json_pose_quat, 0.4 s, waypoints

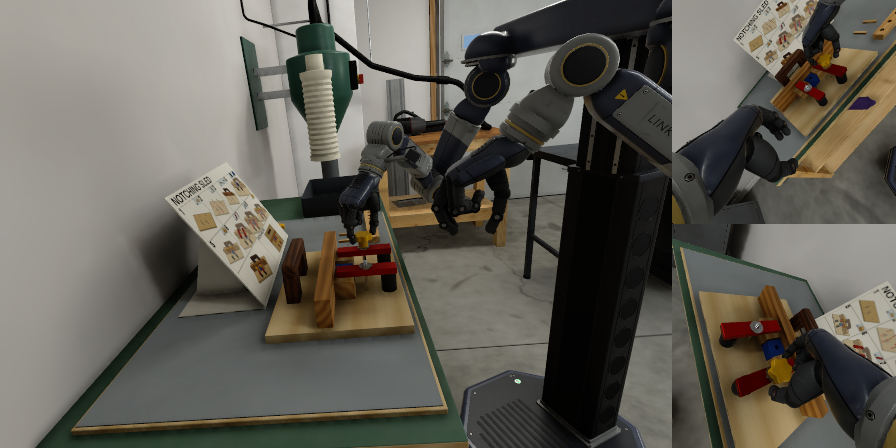R 484 -149 120, -1 0 -100, 94 35 -1, 31, tips 15 15 124, 15 79 126, 6 44 72, -9 40 63, -21 40 56. L 423 138 216, 0 0 -100, -77 64 0, 38, tips 15 -20 124, 24 -73 125, 7 -73 125, -10 -40 66, -21 -39 60. Base. Camera 775 545 417, -30 -90 -33, -93 35 -11
{"right": {"position": [0.484, -0.149, 0.120], "rotation": [0.001, -0.571, -0.821, 0.003], "gripper": 0.031, "thumb": [0.015, 0.015, 0.124], "index": [0.015, 0.079, 0.126], "middle": [0.006, 0.044, 0.072], "ring": [-0.009, 0.040, 0.063], "little": [-0.021, 0.040, 0.056]}, "left": {"position": [0.423, 0.138, 0.216], "rotation": [0.002, -0.422, 0.907, -0.001], "gripper": 0.038, "thumb": [0.015, -0.020, 0.124], "index": [0.024, -0.073, 0.125], "middle": [0.007, -0.073, 0.125], "ring": [-0.010, -0.040, 0.066], "little": [-0.021, -0.039, 0.060]}, "base": [0.000, 0.000, 0.000]}

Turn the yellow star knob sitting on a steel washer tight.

{"right": {"position": [0.484, -0.149, 0.121], "rotation": [-0.002, -0.196, -0.981, -0.001], "gripper": 0.032, "middle": [0.006, 0.044, 0.074], "ring": [-0.010, 0.040, 0.065], "little": [-0.021, 0.039, 0.058]}, "left": {"position": [0.423, 0.138, 0.215], "gripper": 0.039, "little": [-0.021, -0.039, 0.059]}}
